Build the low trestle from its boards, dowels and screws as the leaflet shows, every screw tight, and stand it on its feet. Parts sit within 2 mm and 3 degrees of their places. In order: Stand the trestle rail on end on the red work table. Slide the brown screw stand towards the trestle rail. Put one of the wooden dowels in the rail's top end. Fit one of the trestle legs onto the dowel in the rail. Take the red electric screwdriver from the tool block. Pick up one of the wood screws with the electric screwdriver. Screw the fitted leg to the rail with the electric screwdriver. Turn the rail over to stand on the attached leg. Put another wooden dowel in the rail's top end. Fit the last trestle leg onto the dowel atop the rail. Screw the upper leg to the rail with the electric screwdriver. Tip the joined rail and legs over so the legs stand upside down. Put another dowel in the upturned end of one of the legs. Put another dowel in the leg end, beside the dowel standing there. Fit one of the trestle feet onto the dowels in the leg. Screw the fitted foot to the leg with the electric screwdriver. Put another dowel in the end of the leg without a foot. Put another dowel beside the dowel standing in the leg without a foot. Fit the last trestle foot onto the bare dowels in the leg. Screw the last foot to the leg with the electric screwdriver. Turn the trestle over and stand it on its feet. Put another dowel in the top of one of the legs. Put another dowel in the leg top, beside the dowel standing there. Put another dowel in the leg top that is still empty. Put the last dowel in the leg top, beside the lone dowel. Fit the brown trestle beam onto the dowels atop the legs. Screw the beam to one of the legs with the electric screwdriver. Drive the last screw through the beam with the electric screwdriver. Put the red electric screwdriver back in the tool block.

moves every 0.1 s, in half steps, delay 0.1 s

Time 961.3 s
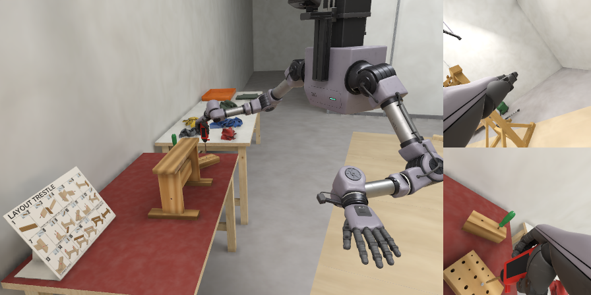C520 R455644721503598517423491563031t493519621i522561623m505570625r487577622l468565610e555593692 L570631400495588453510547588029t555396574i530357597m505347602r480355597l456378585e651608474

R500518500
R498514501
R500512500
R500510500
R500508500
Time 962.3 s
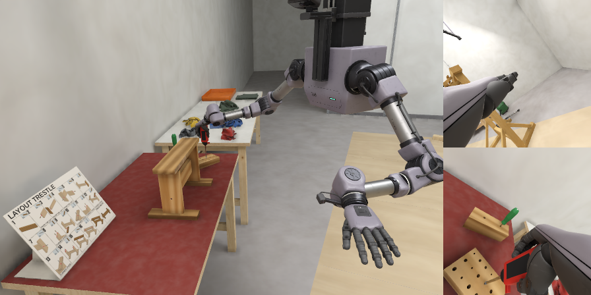C520 R454649721503598518423491563031t492519620i522561623m505570625r487577622l468565610e554597688 L569631400495588453510547588029t555396574i530357597m505347602r480355597l456378585e651608474

hold
hold
hold
R506508498
R506500498
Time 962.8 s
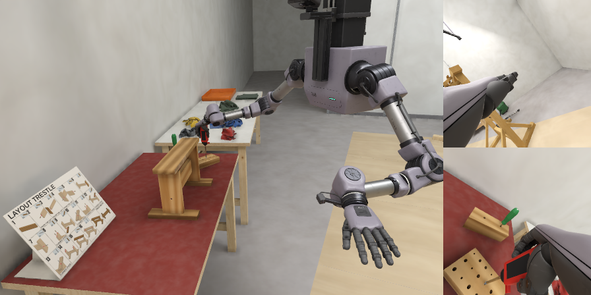C520 R454649721503598518423491563031t492519620i522561623m505570625r487577622l468565610e554597688 L569631400495588453510547588029t555396574i530357597m505347602r480355597l456378585e651608474

R504490501
R503478501
R498462501
R498454501
R498452501
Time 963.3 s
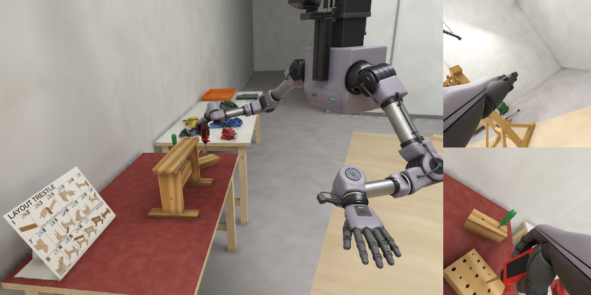C520 R455645721503598517423491563031t493519621i522561623m505570625r487577622l468565610e555594691 L570631400495588453510547588029t555396574i530357597m505347602r480355597l456378585e651608474

R500456500
R500466500
R500478500
hold
hold
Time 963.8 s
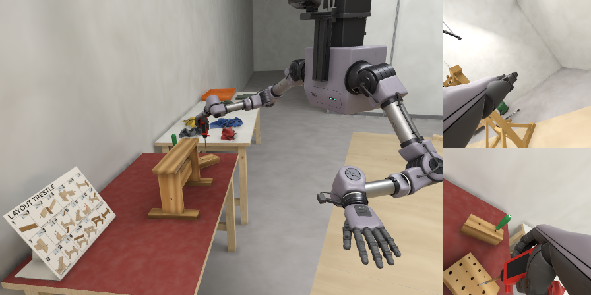C520 R455636721503598517423491563031t493519621i522561623m505570625r487577622l468565610e556588696 L570631400495588453510547588029t555396574i530357597m505347602r480355597l456378585e651608474

hold
R484490485500494500500i498480491m500485494r502493499l501500500
R467480467498488501500
R448470444497480503500
R436464429496474501500
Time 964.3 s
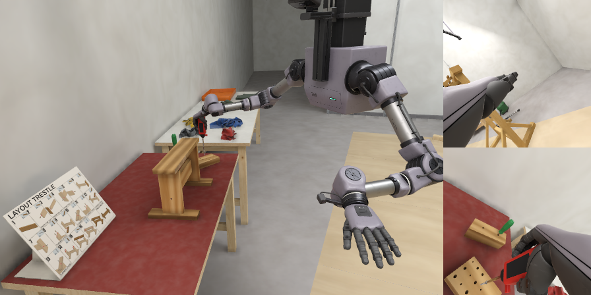C520 R451634716501599516419491559031t493519621i522561623m505570625r487577622l468565610e554589694 L570631400495588453510547588029t555396574i530357597m505347602r480355597l456378585e651608474

R431460421496472501500
R428456418497472503500
R432456416499472503500t517548483i498479490r502493499l501500500
R435458415499474503500r502493499l501500500
R436454410497472503500r502493499l501500500
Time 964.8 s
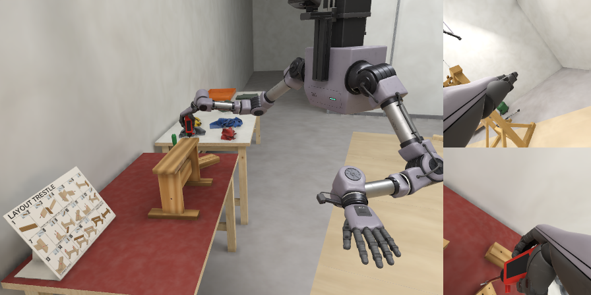C520 R433624695496599513407491537031t493519621i522561623m505570625r487577622l468565610e540595678 L570631400495588453510547588029t555396574i530357597m505347602r480355597l456378585e651608474

R440454411497474503500r502493499l501500500
R444452410499474503500r502493499l501500500
R450452408498474501500r502493499l501500500
R455450406498474501500t518547484r502493499l501500500
R458448402499476503500r502493499l501500500
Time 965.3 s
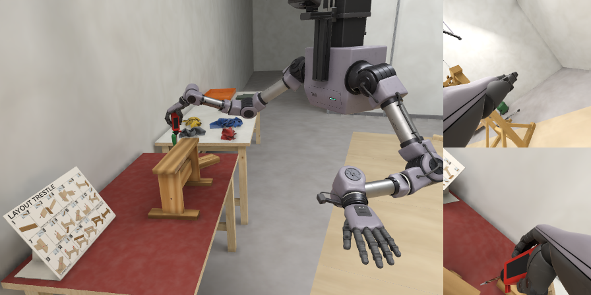C520 R418612671491599509401490514031t492519621i522561623m505570625r487577622l468565610e525593660 L570631400495588453510547588029t555396574i530357597m505347602r480355597l456378585e651608474

R467450401501478502500r502493499l501500500
R472448398501478502500r502493499l501500500
R477444396500478500500r502493499l501500500
R484444395500478500500r502493499l501500500
R490444395501478502500r502493499l501500500
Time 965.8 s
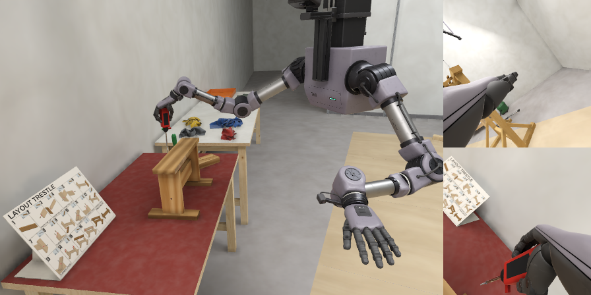C520 R411599645489599507401489494031t493519621i522561623m505570625r487577622l468565610e515587642 L570631400495588453510547588029t555396574i530357597m505347602r480355597l456378585e651608474

R496446395501478502500m500484494r502493499l501500500
R501446397503480501500r502493499l501500500
R505446396503482501500r502493499l501500500
R510446392503482501500r502493499l501500500
R517450394502482499500r502493499l501500500
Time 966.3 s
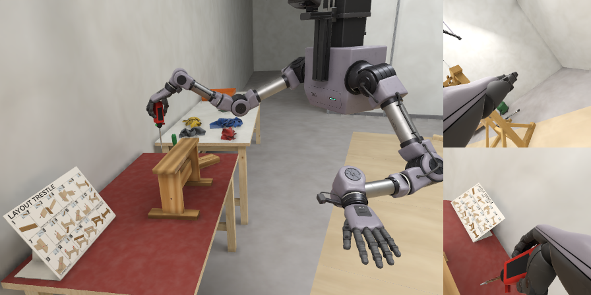C520 R411586618486599507404488476031t493519621i522561623m505570625r487577622l468565610e511580625 L570631400495588453510547588029t555396574i530357597m505347602r480355597l456378585e651608474

R522454394503480501500r502493499l501500500
R527458391503480501500r502493499l501500500
R532468393504482499500r502493499l501500500
R538478393504482499500r502493499l501500500
R542492391504482499500r502493499l501500500
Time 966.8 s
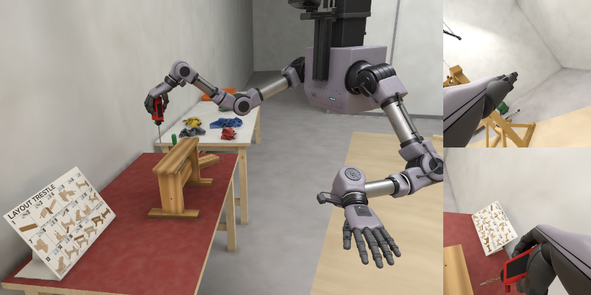C520 R417576590485599507409489460031t493519621i522561623m505570625r487577622l468565610e511576608 L570631400495588453510547588029t555396574i530357597m505347602r480355597l456378585e651608474

R544504393504482499500r502493499l501500500
R541516407504484499500r502493499l501500500
R535520426504486499500r502493499l501500500
R524518449502490499500r502493499l501500500
R516512467502494499500r502493499l501500500
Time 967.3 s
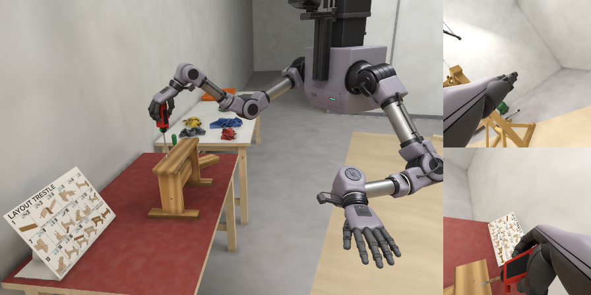C520 R428579567485598508415491447031t493519621i522561623m505570625r487577622l468565610e518577592 L570631400495588453510547588029t555396574i530357597m505347602r480355597l456378585e651608474

R507504485r502493499l501500500
Rt518548484r502493499l501500500
Rr502493499l501500500
Rr502493499l501500500
Rr502493499l501500500
Rr502493499l501500500
Rr502493499l501500500
Rr502493499l501500500
R497498499r502493499l501500500
R496500499r502493499l501500500
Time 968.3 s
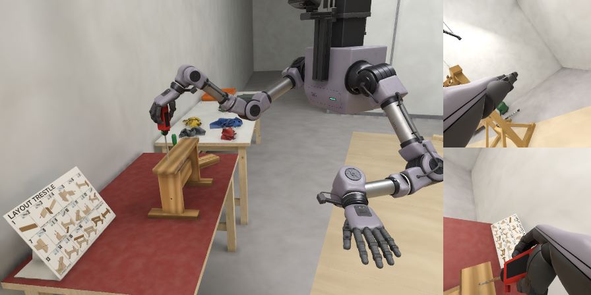C520 R429580564485598508416492446031t493519621i522561623m505570625r487577622l468565610e520578590 L570631400495588453510547588029t555396574i530357597m505347602r480355597l456378585e651608474

R494502500r502493499l501500500
R496504499r502493499l501500500
R497506499r502493499l501500500
R500508500i498479489r502493500l501500500
R500508500r502493500l501500500
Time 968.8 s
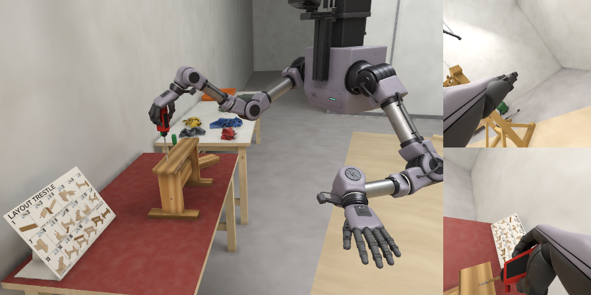C520 R428581563485599508416492446031t493519621i522561623m505570625r487577622l468565610e520578590 L570631400495588453510547588029t555396574i530357597m505347602r480355597l456378585e651608474

R500506500r502493499l501500500
R500506500r502492499l501500500
R500504500t519548483r502492499l501500500
R500504500r502492499l501500500
Rr502492499l501501500
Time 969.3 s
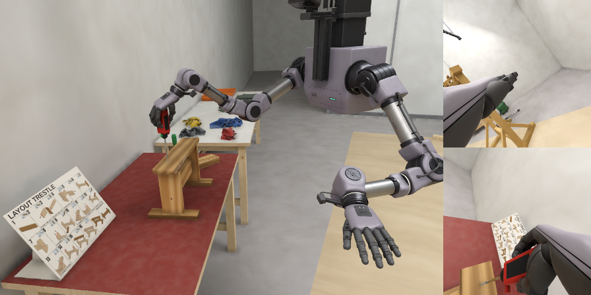C520 R428583564485598508416491446031t493519621i522561622m505569625r487576622l468565610e521580590 L570631400495588453510547588029t555396574i530357597m505347602r480355597l456378585e651608474

R500502500r502492499l501501500
Rr502492499l501500500
Rr502492499l502500500
Rr502492499l502500500
Rr502492499l502500500
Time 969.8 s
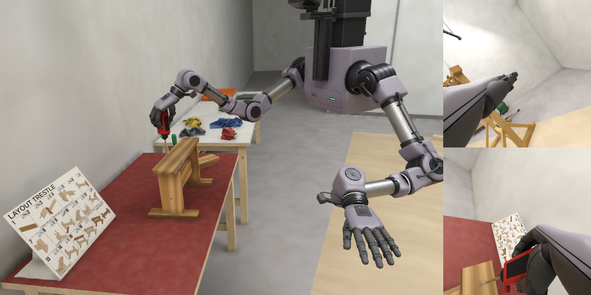C520 R428584564485598508416492446031t493519621i522561622m505569625r487576623l468566610e521580590 L570631400495588453510547588029t555396574i530357597m505347602r480355597l456378585e651608474

Rr502492499l502500500
Rr502492499l502500500
Rr502492499l502501500
R497500499r502492499l502501500
R497502499r502492499l502501500
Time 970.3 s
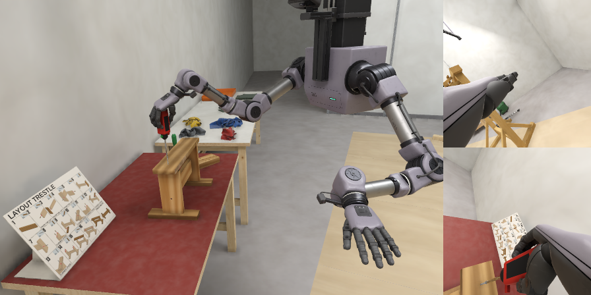C520 R428584564485598508416491446031t493519621i522561622m505569625r487576623l468565610e521580590 L570631400495588453510547588029t555396574i530357597m505347602r480355597l456378585e651608474

R499504498r502492499l502500500
R500504500r502492499l502500500
Rt518548483r502492499l502500500
Rr502492499l502501500
Rr502492499l502501500
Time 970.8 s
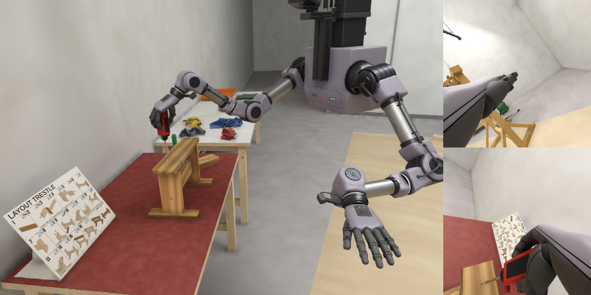C520 R428586563485598508416492446031t493519621i522561622m505569625r487576623l468565610e521581590 L570631400495588453510547588029t555396574i530357597m505347602r480355597l456378585e651608474

Rr502492498l502500500
Rr502492498l502500500
Rr502492499l502500500
Rr502493499l502500500
R498504501r502493499l502500500
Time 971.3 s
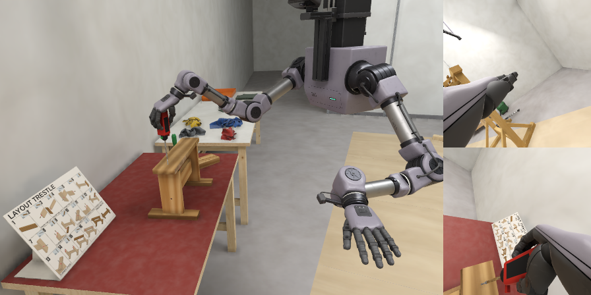C520 R428585563485598508416492446031t493519621i522561622m505569625r487576622l468565610e521581590 L570631400495588453510547588029t555396574i530357597m505347602r480355597l456378585e651608474

R498508501r502492499l502501500
R498512501r502492499l502501500
R498512501r502492499l502501500
R496514501r502492499l502500500
R496512501r502492499l502500500
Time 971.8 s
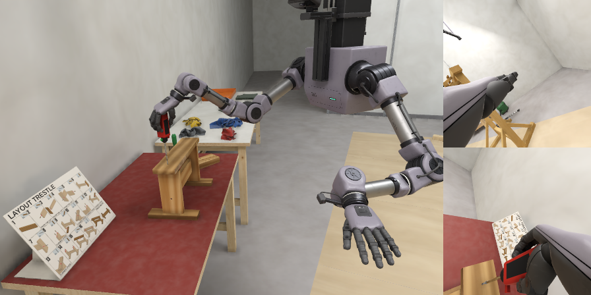C520 R428588564485598508416491446031t493519621i522561622m505569625r487576622l468566610e522582591 L570631400495588453510547588029t555396574i530357597m505347602r480355597l456378585e651608474

R498512501r502492499l502500500
R498512501r502492499l502500500
R496514501501498502500r502492499l502500500
R496512501r502492499l502500500
R497516503i498480490r502492499l502500500
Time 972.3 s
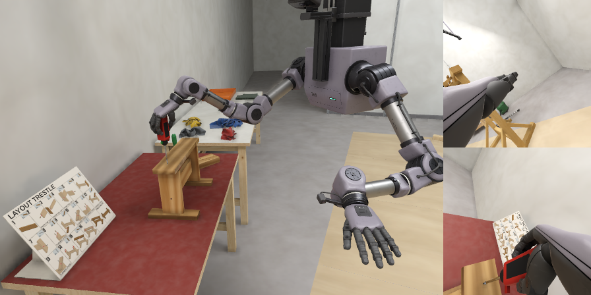C520 R427591564484598508417491445031t492519621i522560622m505569624r487576623l468566610e522583592 L570631400495588453510547588029t555396574i530357597m505347602r480355597l456378585e651608474

R497522503t519549483r502492499l502500500
R497526503r502492499l502500500
R499530504m500486494r502492499l502500500
R501534504t526551482i499487496m500488497r501491498l500499499
R501536504
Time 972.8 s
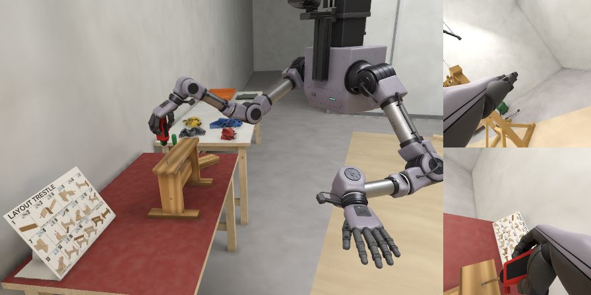C520 R426592564484598508417491445030t491518620i522559621m505568624r487575622l468567610e522583592 L569631400495588453510547588029t555396574i530357597m505347602r480355597l456378585e651608474

R501538504
R503540503
hold
hold
R504540505
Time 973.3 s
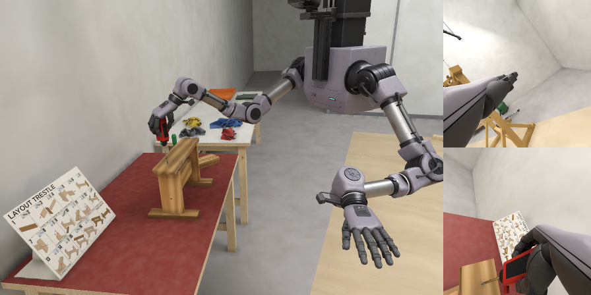C520 R426592564485598508417492445032t494518621i522560623m505569625r487575622l468566609e522583592 L569631400495588453510547588029t555396574i530357597m505347602r480355597l456378585e651608474

hold
hold
R503540503
R503540503
R503540503
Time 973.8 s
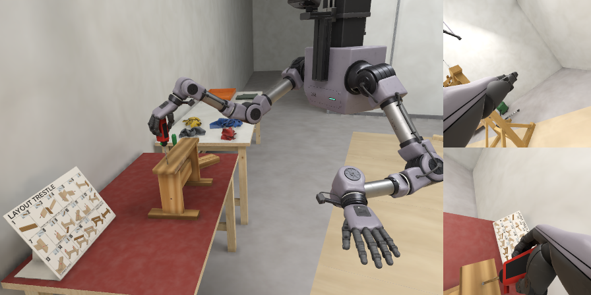C520 R426593564485599508417492445032t494518621i522560623m505569625r487575622l468566609e522583592 L569631400495588453510547588029t555396574i530357597m505347602r480355597l456378585e651608474

hold
R504540505
R504540505
hold
R503540503
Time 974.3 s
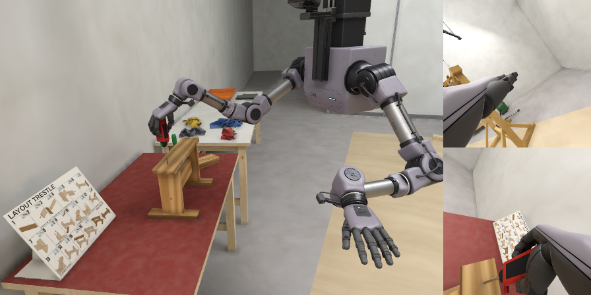C520 R426593564485599508417492445032t494518621i522560623m505569625r487575622l468566609e522583592 L569630400495588453510547588029t555396574i530357597m505347602r480355597l456378585e651608474

R503540503
R503540503
R503540503
R504540505
R504540505
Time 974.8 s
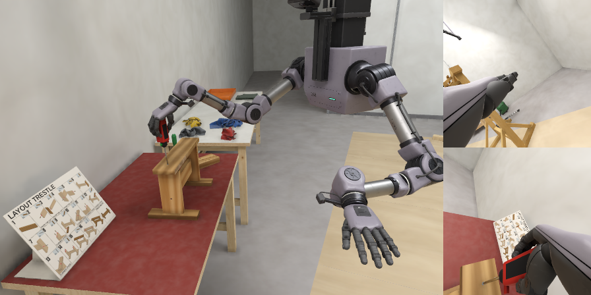C520 R426594564485599508417492445031t494518621i522560623m505569625r487575622l468566609e522583592 L569630400495588453510547588029t555396574i530357597m505347602r480355597l456378585e651608474

R503542503
hold
hold
R504542505
hold
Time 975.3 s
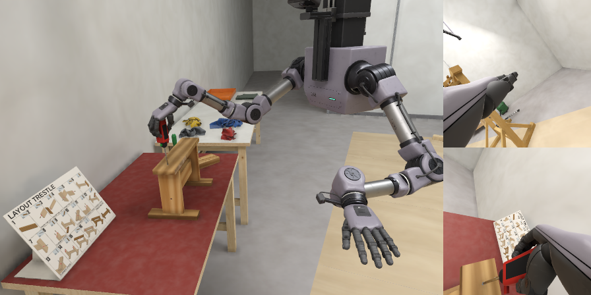C520 R425594564485599508417492445031t494518621i522560623m505569625r487575622l468566609e522583592 L569630400495588453510547588029t555396574i530357597m505347602r480355597l456378585e651608474

hold
hold
R503542503
hold
hold
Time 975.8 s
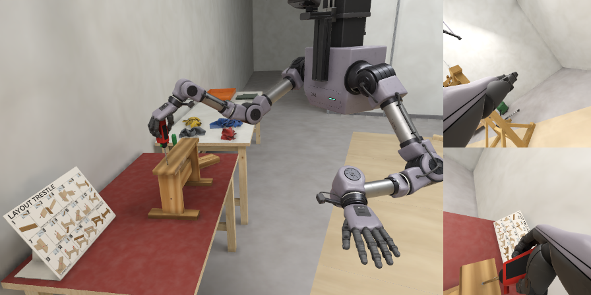C520 R425595564485599508417492444031t493518621i522560623m505568625r487575622l468566609e522583593 L569630400495588453510547588029t555396574i530357597m505347602r480355597l456378585e651608474

R504542505
hold
hold
hold
hold
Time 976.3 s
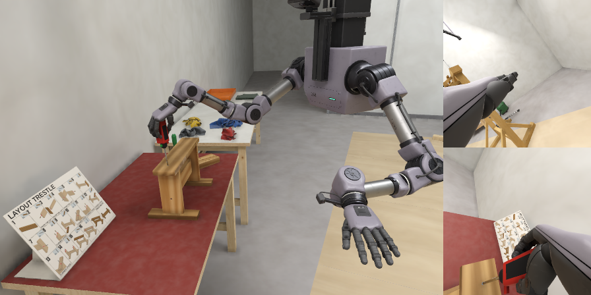C520 R425595564485599508417492444031t493518621i522559623m505569625r487575622l468566609e522584593 L569630400495588453510547588029t555396574i530357597m505347602r480355597l456378585e651608474

hold
hold
R504540505
hold
R503542503
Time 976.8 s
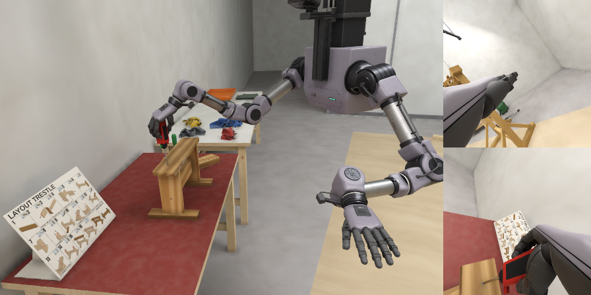C520 R425595564485599508417492444031t493518621i522559622m505569625r487575622l468566609e522584593 L569630400495588453510547588029t555396574i530357597m505347602r480355597l456378585e651608474

hold
R504542505
hold
hold
R504540505501506502500
R504532505
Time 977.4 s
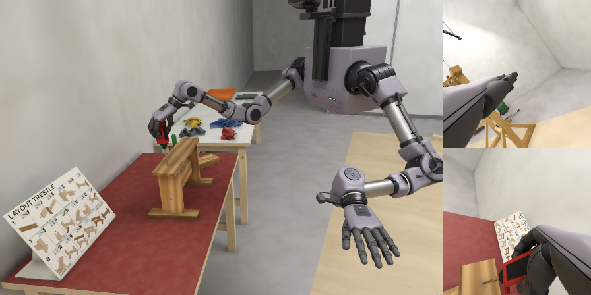C520 R425595564485599507418492444031t492517620i522558622m505568624r487575622l468567609e522584593 L569630400495588453510547588029t555396574i530357597m505347602r480355597l456378585e651608474

R504520505
R504506505
R504492505
R501474504t524551481i499485494m500487495r501492498l500498500
R498460501t519550481i498481492
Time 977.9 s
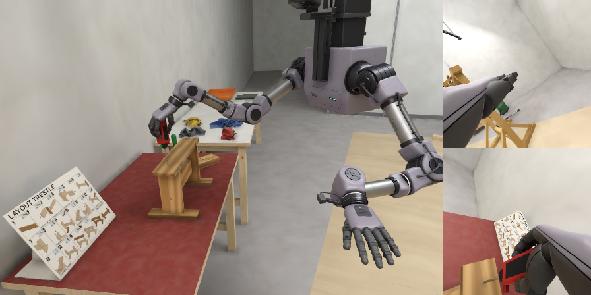C520 R426594564486599507417492445033t497519622i522563624m505570626r487575622l468566609e522583593 L570631400495588453510547588029t555396574i530357597m505347602r480355597l456378585e651608474

R497456499t515548481i498477490m500484494l500498500
R499462498
R502478499t513548481r501492498l500498500
R500490500
Rt514547482l500501500
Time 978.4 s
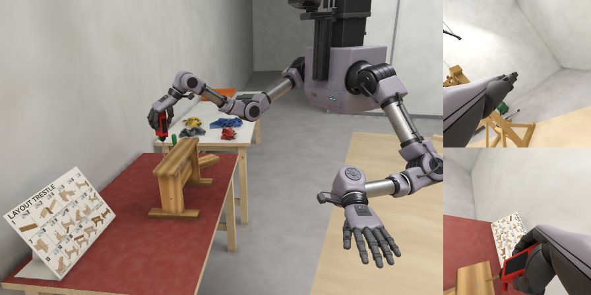C520 R426586565484598508417491446033t499520622i522565624m505571626r487576622l469563609e520580592 L570630400495588453510547588029t555396574i530357597m505347602r480355597l456378585e651608474

hold
B501499500
Rt514547482r501492498 B505493502
B513483504
Rt513547482r501492498l500499500 B522471507
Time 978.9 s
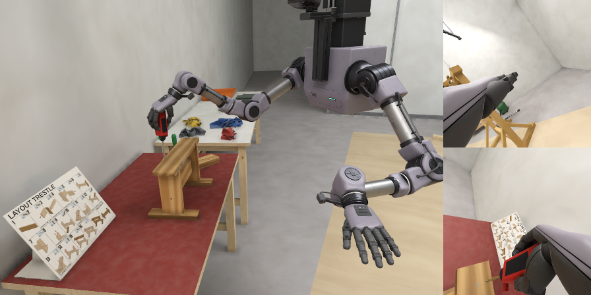C520 R425586565485598508417491446033t497520622i522564624m505571626r487576622l468564609e519580592 L569630401495588453510547588029t555396574i530357597m505347602r480355597l456378585e650608475

B530460510
B535453512
B536451512
B535453512
B531458511
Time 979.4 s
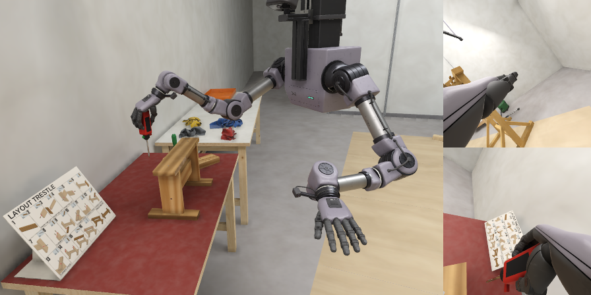C520 R404586572484598507419491443032t495520621i522563624m505571625r487577622l468563609e498580602 L554631413497588453507547588029t555396574i530357597m505347602r480355597l456378585e633608489

Rt514547483i498480492r501492499l500501500 B524468508
B516479505
hold
Rr502492498l500498500
hold
